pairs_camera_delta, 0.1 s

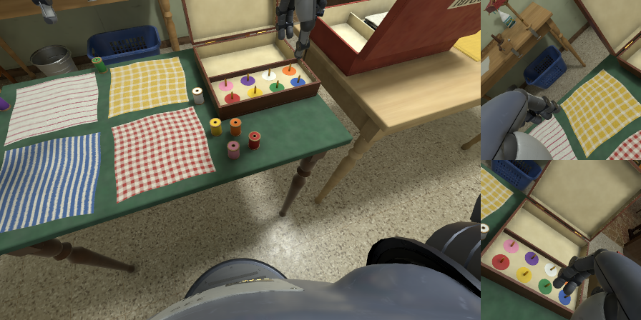R 95 -219 404, 1 53 85, -25 -82 52, 49, tips 15 15 124, 24 78 125, 6 80 125, -10 40 66, -21 39 59. L -279 -251 336, 0 53 85, 21 83 -52, 96, tips 15 12 123, 21 -106 124, 4 -106 125, -13 -107 122, -28 -104 102. Base. Head -12 58. Camera 1303, 0 -53 -85

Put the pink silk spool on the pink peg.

R: position x=-28 y=+33 z=+20 rotation rx=+0.1 ry=-0.7 rz=-0.1 grip=+3 thumb thumb_x=+0 thumb_y=-2 thumb_z=+0 index index_x=+0 index_y=+1 index_z=+0 middle middle_x=+0 middle_y=+1 middle_z=+0 ring ring_x=+0 ring_y=+0 ring_z=+0 little little_x=+0 little_y=+0 little_z=+1 | L: position x=+0 y=+0 z=+0 | head pan=+0.1 tilt=+0.0
